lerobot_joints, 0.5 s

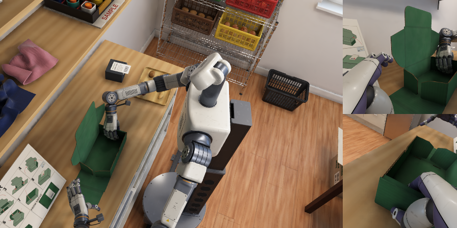R joints 30 29 -42 87 85 -80 -48, 430 -80 873, -33 11 -94, 7 99 9, 2, tips 19 41 121, 16 59 124, 4 58 124, -12 57 120, -29 60 108. L joints 20 52 -26 69 136 -73 -59, 492 305 953, -19 -75 -64, -70 56 -45, 96, tips 15 37 106, 21 -129 107, 4 -131 108, -12 -131 104, -31 -125 83. Torso joints 796. Base. Camera 275 860 2366, -7 -61 -79, -98 -9 15
{"right_j1.pos": 29.8, "right_j2.pos": 28.7, "right_j3.pos": -42.3, "right_j4.pos": 87.1, "right_j5.pos": 84.6, "right_j6.pos": -80.5, "right_j7.pos": -48.4, "right_grip.pos": 2, "right_thumb_x.pos": 18.7, "right_thumb_y.pos": 40.9, "right_thumb_z.pos": 121.2, "right_index_x.pos": 16.5, "right_index_y.pos": 58.5, "right_index_z.pos": 123.9, "right_middle_x.pos": 4.0, "right_middle_y.pos": 57.8, "right_middle_z.pos": 123.6, "right_ring_x.pos": -12.4, "right_ring_y.pos": 56.6, "right_ring_z.pos": 120.3, "right_little_x.pos": -28.5, "right_little_y.pos": 60.1, "right_little_z.pos": 108.4, "left_j1.pos": 20.0, "left_j2.pos": 52.2, "left_j3.pos": -25.9, "left_j4.pos": 69.5, "left_j5.pos": 135.9, "left_j6.pos": -73.0, "left_j7.pos": -58.6, "left_grip.pos": 100, "left_thumb_x.pos": 14.6, "left_thumb_y.pos": 36.9, "left_thumb_z.pos": 106.0, "left_index_x.pos": 21.5, "left_index_y.pos": -129.4, "left_index_z.pos": 107.2, "left_middle_x.pos": 4.1, "left_middle_y.pos": -130.6, "left_middle_z.pos": 108.4, "left_ring_x.pos": -12.4, "left_ring_y.pos": -130.6, "left_ring_z.pos": 104.2, "left_little_x.pos": -30.8, "left_little_y.pos": -125.5, "left_little_z.pos": 82.8, "t1.pos": 795.9, "forward.pos": 0.0, "left.pos": 0.0, "turn_left.pos": 0.0}

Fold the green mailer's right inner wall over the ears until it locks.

{"right_j1.pos": 29.5, "right_j2.pos": 27.4, "right_j3.pos": -41.6, "right_j4.pos": 81.0, "right_j5.pos": 87.9, "right_j6.pos": -81.9, "right_j7.pos": -49.5, "right_grip.pos": 0, "right_thumb_x.pos": 19.7, "right_thumb_y.pos": 68.9, "right_thumb_z.pos": 106.2, "right_index_x.pos": 19.4, "right_index_y.pos": 39.6, "right_index_z.pos": 117.0, "right_middle_x.pos": 4.7, "right_middle_y.pos": 49.9, "right_middle_z.pos": 119.8, "right_ring_x.pos": -12.1, "right_ring_y.pos": 54.1, "right_ring_z.pos": 119.4, "right_little_x.pos": -27.4, "right_little_y.pos": 60.2, "right_little_z.pos": 108.4, "left_j1.pos": 20.9, "left_j2.pos": 51.7, "left_j3.pos": -26.3, "left_j4.pos": 68.7, "left_j5.pos": 135.5, "left_j6.pos": -73.2, "left_j7.pos": -58.3, "left_grip.pos": 100, "left_thumb_x.pos": 14.7, "left_thumb_y.pos": 37.0, "left_thumb_z.pos": 106.0, "left_index_x.pos": 21.5, "left_index_y.pos": -129.4, "left_index_z.pos": 107.3, "left_middle_x.pos": 4.2, "left_middle_y.pos": -130.8, "left_middle_z.pos": 108.3, "left_ring_x.pos": -12.5, "left_ring_y.pos": -131.4, "left_ring_z.pos": 103.7, "left_little_x.pos": -30.6, "left_little_y.pos": -125.5, "left_little_z.pos": 82.8, "t1.pos": 794.7, "forward.pos": 0.0, "left.pos": 0.0, "turn_left.pos": 0.0}
